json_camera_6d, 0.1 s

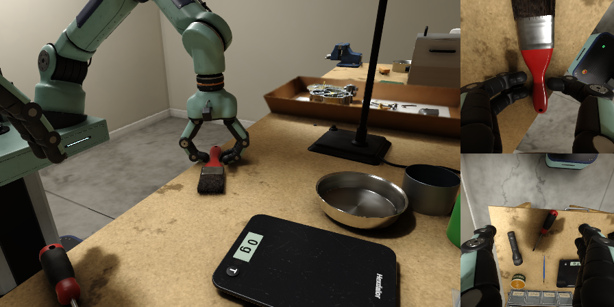R -281 25 333, 2 91 42, 50 -38 78, 152, tips 0 -92 177, 15 90 178, -15 90 178. L -34 17 761, 5 91 42, -100 3 4, 32, tips 0 28 158, 15 -26 160, -15 -26 160. Camera 337, -2 -91 -42
{"right": {"position": [-0.281, 0.025, 0.333], "rotation": [-0.868, -0.191, 0.459, 0.496, -0.376, 0.783], "gripper": 0.152, "thumb": [0.000, -0.092, 0.177], "index": [0.015, 0.090, 0.178], "middle": [-0.015, 0.090, 0.178]}, "left": {"position": [-0.034, 0.017, 0.761], "rotation": [-0.021, 0.422, -0.906, -0.999, 0.033, 0.039], "gripper": 0.032, "thumb": [0.000, 0.028, 0.158], "index": [0.015, -0.026, 0.160], "middle": [-0.015, -0.026, 0.160]}}

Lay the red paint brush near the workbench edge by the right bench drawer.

{"right": {"position": [-0.280, 0.024, 0.333], "rotation": [-0.868, -0.191, 0.458, 0.496, -0.376, 0.783], "gripper": 0.152, "thumb": [0.000, -0.092, 0.177], "index": [0.015, 0.090, 0.178], "middle": [-0.015, 0.090, 0.178]}, "left": {"position": [-0.034, 0.017, 0.761], "rotation": [-0.021, 0.422, -0.906, -0.999, 0.034, 0.039], "gripper": 0.026, "thumb": [0.000, 0.026, 0.159], "index": [0.015, -0.021, 0.160], "middle": [-0.015, -0.021, 0.160]}}
